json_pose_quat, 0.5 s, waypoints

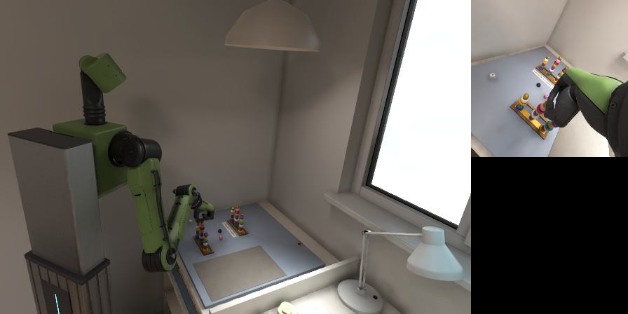R 368 -242 904, 5 5 -100, 91 -41 3, 0, tips 17 40 106, 19 52 108, 7 44 74, -10 40 66. Base. Camera -619 -779 1624, 87 35 -33, 40 -92 7
{"arm": {"position": [0.368, -0.242, 0.904], "rotation": [0.007, -0.839, -0.543, -0.037], "gripper": 0.000, "thumb": [0.017, 0.040, 0.106], "index": [0.019, 0.052, 0.108], "middle": [0.007, 0.044, 0.074], "ring": [-0.010, 0.040, 0.066]}, "base": [0.000, 0.000, 0.000]}

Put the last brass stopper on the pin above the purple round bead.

{"arm": {"position": [0.370, -0.243, 0.914], "rotation": [0.008, -0.841, -0.540, -0.038], "thumb": [0.018, 0.041, 0.104], "index": [0.019, 0.051, 0.105], "middle": [0.007, 0.043, 0.069], "ring": [-0.010, 0.040, 0.062]}}
